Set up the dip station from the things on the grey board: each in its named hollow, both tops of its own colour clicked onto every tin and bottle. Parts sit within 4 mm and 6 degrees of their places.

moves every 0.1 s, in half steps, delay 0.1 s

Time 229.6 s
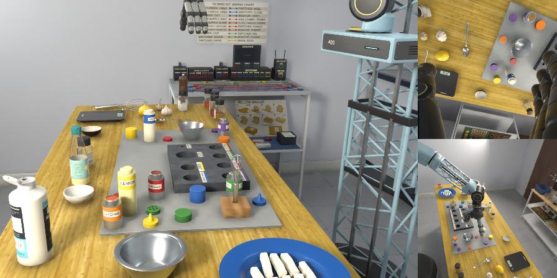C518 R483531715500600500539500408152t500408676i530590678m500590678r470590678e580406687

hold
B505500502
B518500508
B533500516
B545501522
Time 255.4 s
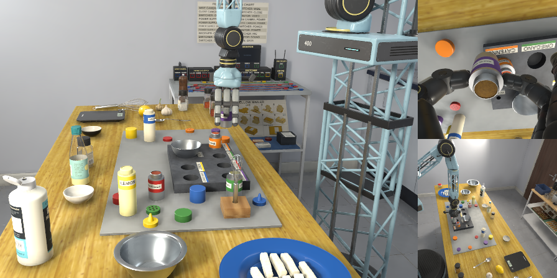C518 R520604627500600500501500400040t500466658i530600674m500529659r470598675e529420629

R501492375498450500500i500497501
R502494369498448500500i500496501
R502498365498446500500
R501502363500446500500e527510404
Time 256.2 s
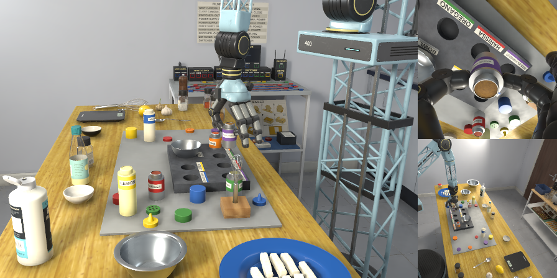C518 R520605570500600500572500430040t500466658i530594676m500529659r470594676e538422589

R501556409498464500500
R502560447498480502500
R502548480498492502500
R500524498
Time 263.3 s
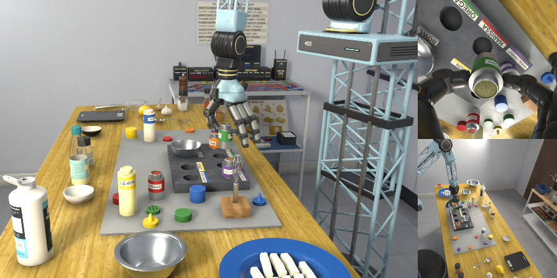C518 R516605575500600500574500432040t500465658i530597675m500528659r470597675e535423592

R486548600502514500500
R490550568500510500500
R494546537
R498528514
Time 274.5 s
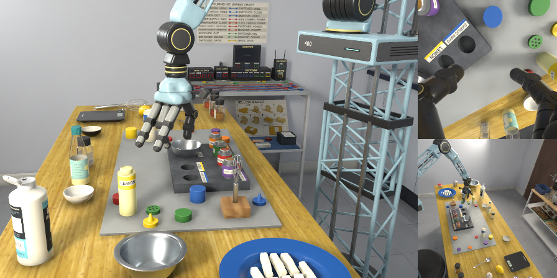C518 R478597535501600501447501415071t500452675i530624657m500546677r470625657e540436567

R410498402498486502500
R414508408498486502500
R421516417498488502500
R442528441498490502500
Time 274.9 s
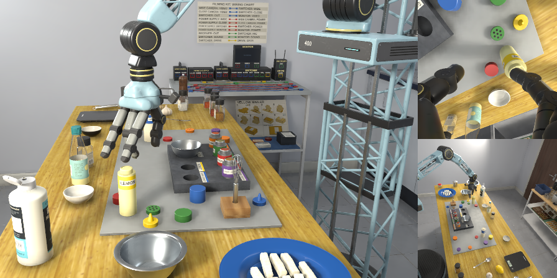C518 R458596514501600501457501410071t500452675i530625657m500546677r470625657e534454560

R465536464
R486528486496498502500
R496510497
hold
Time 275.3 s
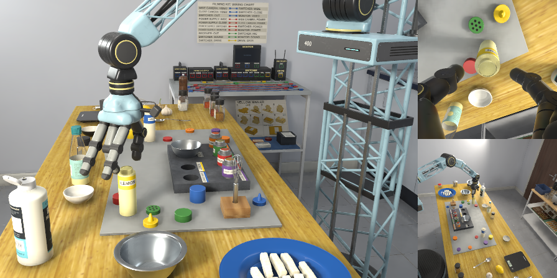C518 R450602505500600501461501408071t500452675i530625657m500546677r470625657e529468557

hold
R500528500t500501498m500499498
R498554500t500505493m500495493
R498562500t500505493m500495493
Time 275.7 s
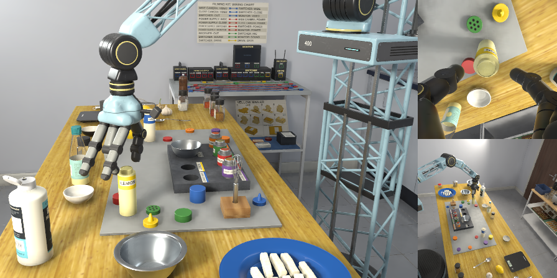C518 R450603505500600500461500408071t500452675i530625657m500546677r470625657e529469557

R498550500t500504493m500496493
R502538502t500504493m500496493
R502524500t500503494m500496493
R500510500m500496493
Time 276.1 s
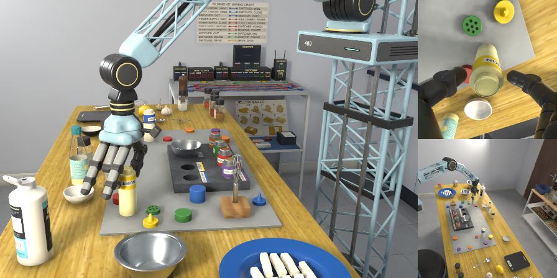C518 R449616505500600500461500408057t500458667i530625657m500539668r470625657e527478556

R500502500t500501497m500496495
Rt500501497m500496497
R500500500t500502496m500496499
Rt500503497m500496499
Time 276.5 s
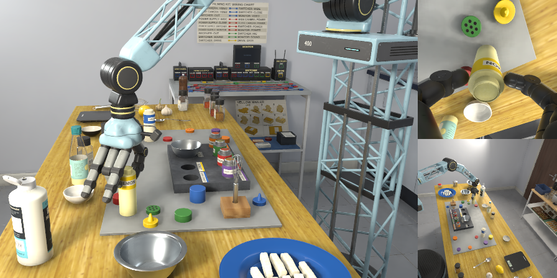C518 R449617505500600500461500408049t500462661i530625657m500533661r470625657e527479556

Rt500504499m500495500
Rt500504500m500495500
Rt500501502m500496499
R502496502t500506499i500495504m500489495r500497503
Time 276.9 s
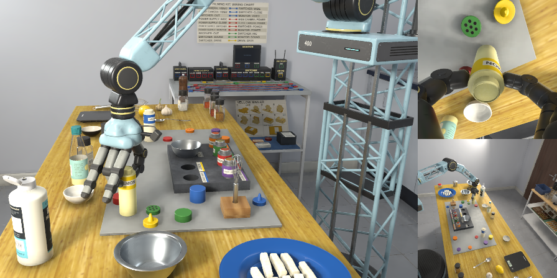C518 R449617505500600500461500408042t500464658i530625657m500530661r470625657e527479556

R505478507t500511497i500493506m500481491r500493506
R511456521500502500500t500513496i500493506m500480490r500491507
R526446549500504500500t500513494i500492506m500480491r500492506
R546450581500504498500i500492506r500492506
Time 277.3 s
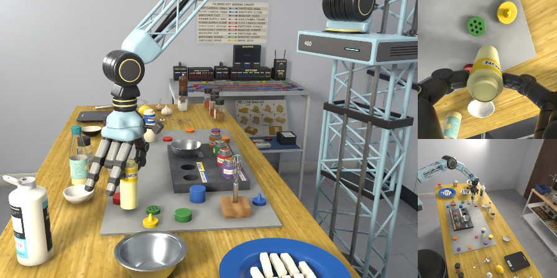C518 R451611508499600500460499408040t500465659i530618663m500528659r470617663e528473557

R557460602500506498500t500515493i500492506m500478490r500492505
R562466615502508500500i500492505r500492505
R567474619502508498500i500492505r500492505e521410542
R569480619502506498500i500492505r500492505e518420546
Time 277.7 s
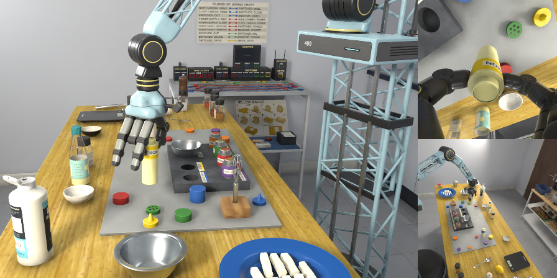C518 R464604530499600499456499410039t500466658i530608670m500528660r470608670e531450566

R567486621502506498500i500492505r500492505e511430553
R567490623502508498500
R565500617502508498500
R559510604502506498500
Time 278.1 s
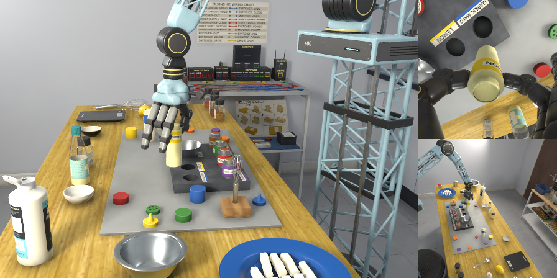C518 R479601556499600499451499413039t500466658i530600675m500528660r470600675e534434577

R541526574502504498500
R523534543
R510528519
hold
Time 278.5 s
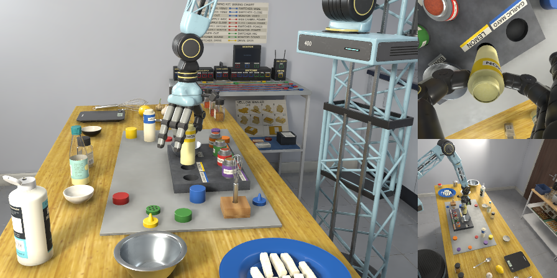C518 R487607570500600500449500414039t500466658i530599675m500528660r470599675e531432585

hold
hold
R500506500
R500512502
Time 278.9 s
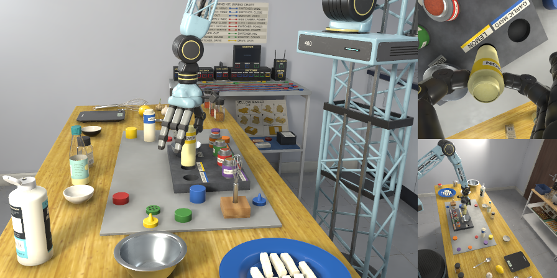C518 R487608570500600500449500414039t500466658i530599675m500528660r470599675e531433585

R500514502
R500516502
R500520500
R500522500
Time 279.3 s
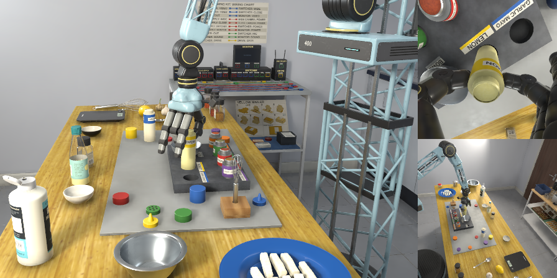C518 R487611570500600500449500414039t500466658i530599675m500528660r470599675e529435585

R500520500
R500514500
R500506500
hold
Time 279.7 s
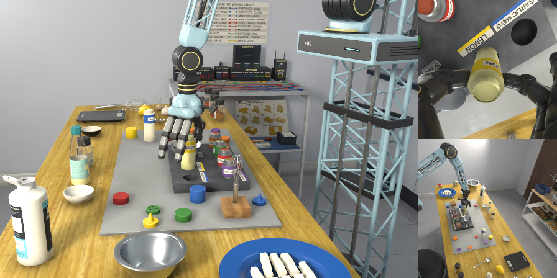C518 R487616570500600500449500414039t500466658i530599675m500528660r470599675e527439584

hold
Rt500507497m500488496
Rt500500499m500499500
Rt500499500m500500501
Rm500501500
Rt500499500
R500496502
R500474502t500495503i500502499m500504499r500502499
R495448509500502500500t500491509i500513492m500510507r500513492
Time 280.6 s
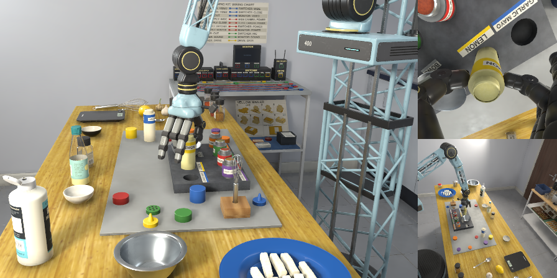C518 R487615570500600500449500414044t500464658i530599675m500531660r470599675e527439584

R484430534500504500500t500489512i500514491m500513512r500519488
R470428564500504500500t500490515i500514491m500512516r500519487
R453440590500506500500t500495509i500513490r500512491
R445456609500508498500t500499505i500512491r500507494e491476574
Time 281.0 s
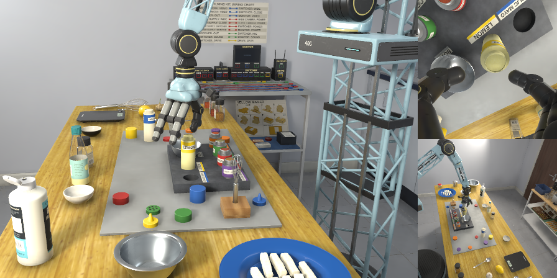C518 R483602577499600500448500415068t500453670i530612667m500544672r470616664e531428591

R442472618500508498500t500499502i500506495m500499501
R440482620500508500500t500502499i500508493r500505496
R438490620500508500500i500505496r500505496
R438496622500510500500
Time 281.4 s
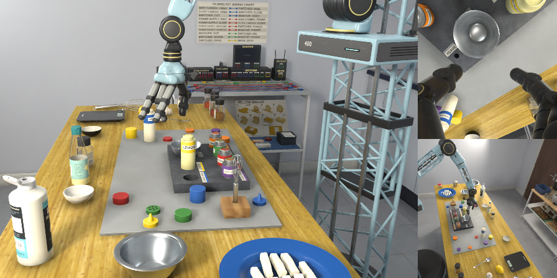C518 R471595602500600500443500418073t500450676i530622660m500546677r470621660e528425608

R438498622502510500500
R438500620502508500500r500502498
R440504620500508502500
R440510620500508502500
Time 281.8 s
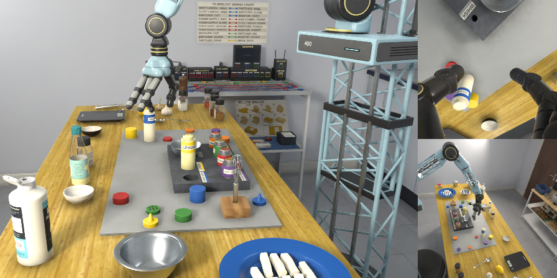C518 R460594625501600500438500422070t500452675i530624657m500546677r470623659e522429625

R444518616500508500500
R448524601500508500500e472546554
R464534571
R481538541500502502500
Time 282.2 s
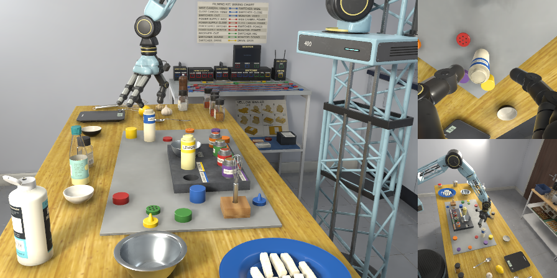C518 R446598653501600500433500426070t500452674i530625657m500546677r470623659e515438640

R492526517
hold
hold
hold
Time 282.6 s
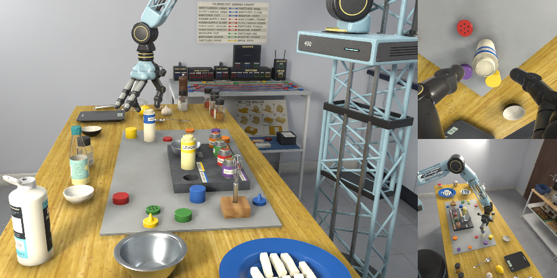C518 R443603659501600499432500427070t500452674i530625657m500546677r470623659e513443643

hold
hold
R502526500t500503495m500496495r500502498
R504552502t500505493m500495493
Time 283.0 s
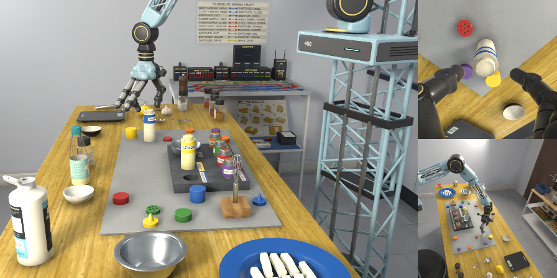C518 R443603659500600500432500427070t500452674i530625657m500546677r470623659e513443643

R504562502t500505493m500495493
R500552502t500504492m500496492
R502536500t500504494m500496493
R502524500t500502495m500496492
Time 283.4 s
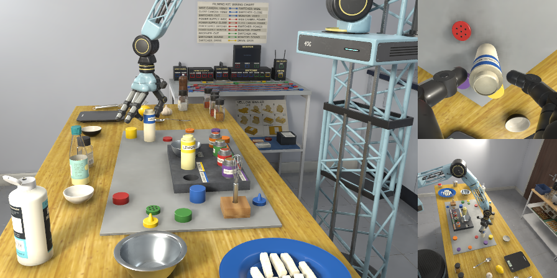C518 R444616659501600500432500426056t500459666i530625657m500538667r470622659e509451644

Rt500501497m500496495
Rt500501497m500496497
R500500500t500502497m500496499
Rt500503497m500496499
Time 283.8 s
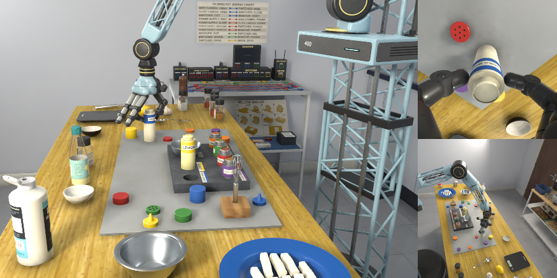C518 R444618659500600500432500426048t500462660i530625657m500533661r470622659e508454644

Rt500503498m500495499
Rt500503500m500494500
Rt500499502m500499500
Rt500504500i500497502m500492496r500500499
R502496500t500509497i500494505m500484492r500497503
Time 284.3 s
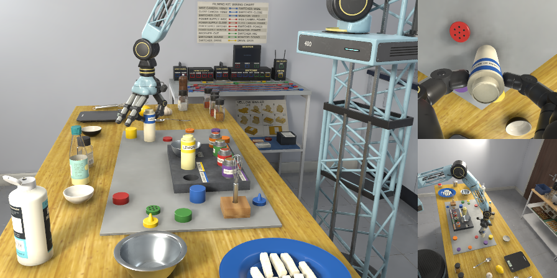C518 R444618659500600500432500426043t500464658i530625657m500530661r470622659e508454645

R505476493500502500500t500514495i500493506m500479490r500493505
R508452479i500492506m500481491r500493506
R520434449500504502500t500514494i500492506m500481492r500492506
R534430419500506500500i500492506r500492505
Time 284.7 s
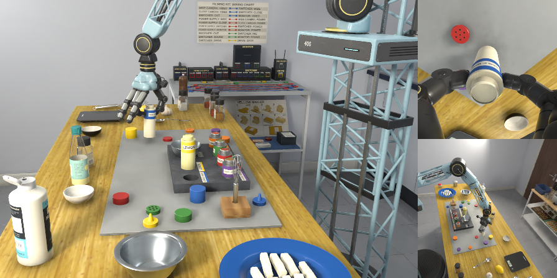C518 R445613657500600500432500427039t500465659i530618663m500527659r470615665e510449643

R544432398502506500500i500492505r500493505
R547440388502508498500i500492505r500494503
R548446383500508498500i500492505r500494504e542444412
R548448385500508498500i500492505r500496502
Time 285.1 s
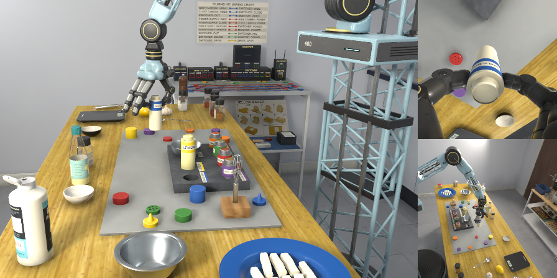C518 R453599637499600500428499431039t500465658i530607670m500528659r470607671e518434628

R550450385500508498500i500492504r500495502
R550454383500508498500i500495503r500498501
R550456383500508498500i500497501r500497502
R550458381500508498500i500497501r500495502
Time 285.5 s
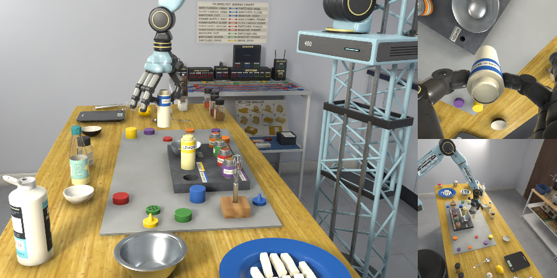C518 R465587609499600500423499436039t500466658i530599675m500528659r470601674e528424611

R550460381500508498500i500498501r500497501
R552466381500508498500i500497501
R550472379500510500500r500498501
R552482379500510500500e553490421
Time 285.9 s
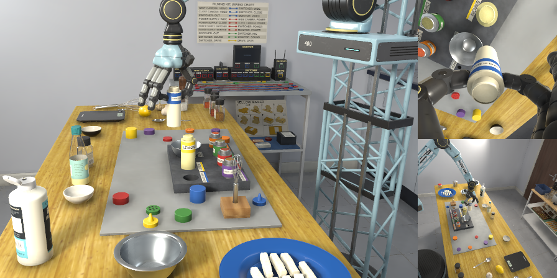C518 R475580583500600500419500441039t500466658i530595676m500528659r470598675e540417596

R552496379500508498500
R550512383500506498500
R541540404500506500500
R529564428500506500500
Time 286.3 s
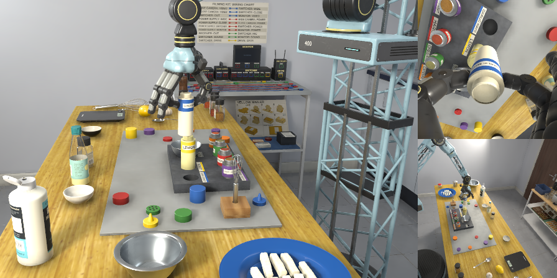C518 R486580557500600500416500447039t500466658i530594676m500528659r470595676e549417579

R519592457
R508608483
R502596498
R498570502
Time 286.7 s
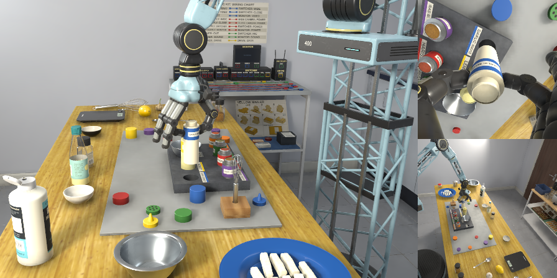C518 R489601549501600501414501448039t500466658i530594676m500528659r470595676e545430568

R502536502
hold
hold
hold
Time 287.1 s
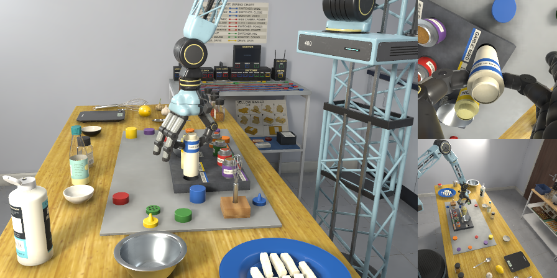C518 R489608549500600500414500448039t500466658i530594676m500528659r470595676e540436567

hold
R500506502
R500512502
R500516500
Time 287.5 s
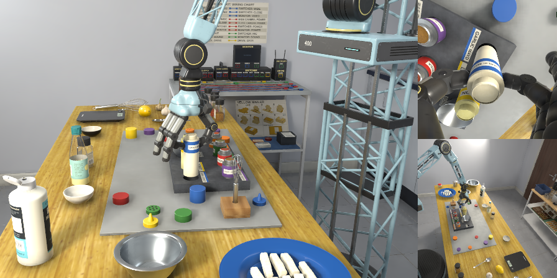C518 R489608549500600500414500448039t500466658i530594676m500528659r470595676e539437567

R500516498
R500520500
R500524500
R500522500
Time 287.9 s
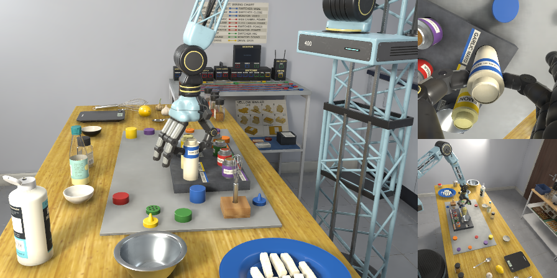C518 R489613549500600500414500448039t500466658i530594676m500528659r470595676e537440566

R500514500
hold
R500500502
hold
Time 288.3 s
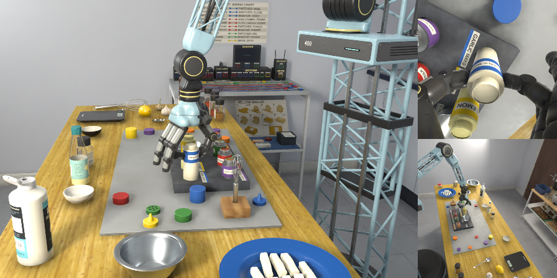C518 R489616549500600500415500448039t500466658i530594676m500528659r470595676e536443566

hold
Rt500510496m500485495
Rt500503499m500495499
Rt500499500m500499500
Rm500500499
Rt500499500
R502496500m500500499
R500474500t500497501m500502500
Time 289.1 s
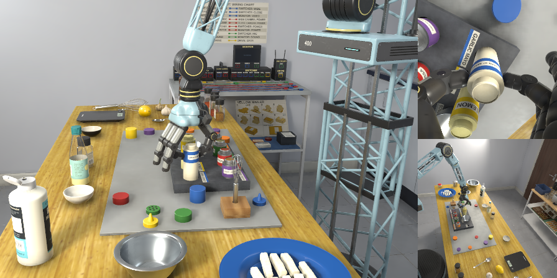C518 R489616549500600500414500448043t500464658i530594676m500530660r470595676e536442566

R502450498t500493506i500510495m500508504r500510495
R510434487500502500500t500494505i500519489m500510505r500517491
R527434471500504500500t500497504i500520489m500506504r500521487
R547448440500508500500t500502500i500519487r500519487
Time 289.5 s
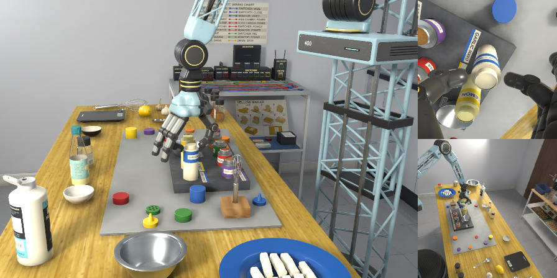C518 R490607548500600500414500449054t500458663i530602672m500536663r470603673e540435567

R564462416502510500500i500513491m500499500r500513489e580478442
R574472400502512500500i500509493r500509493e587488433
R580480396502512500500e583494436
R578490400500512500500i500502498r500503498e577502438
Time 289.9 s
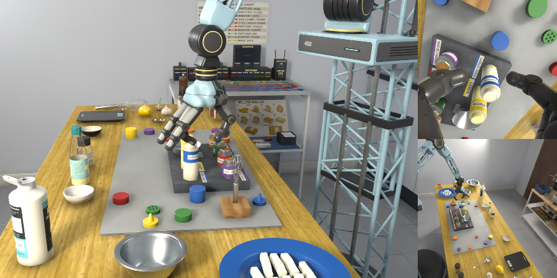C518 R503598531499600500411499455055t500460664i530622659m500538664r470622659e556429557

R573500406500512500500
R560520426500508498500i500502498
R538538451500504500500
R515550478i500504496r500501499
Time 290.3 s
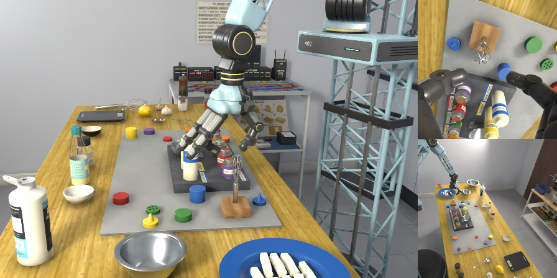C518 R518598512500600500407500463054t500461662i530622660m500538664r470624658e570431545

R503552496500502500500
R500534500
R500512500498500500500i500504496r500502498
hold
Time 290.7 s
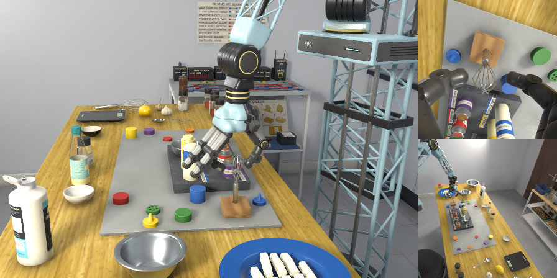C518 R520608508500600501407500464054t500460662i530622660m500538664r470623658e569439540

hold
R500528502t500502497i500503497m500498497r500502498
R500554502t500505496m500495496
R500562502t500505496m500495496r500502498
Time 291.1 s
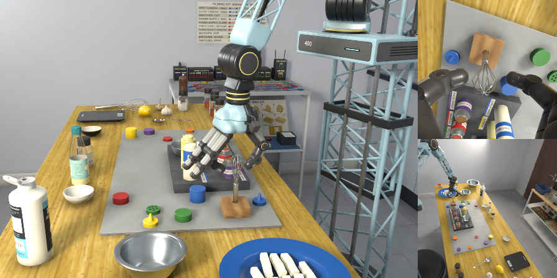C518 R520610509499600500407499464053t500461662i530622660m500537664r470623659e568440540

R500552502m500495498
R502538502
R498524500m500495500
R498510500t500501500m500495500
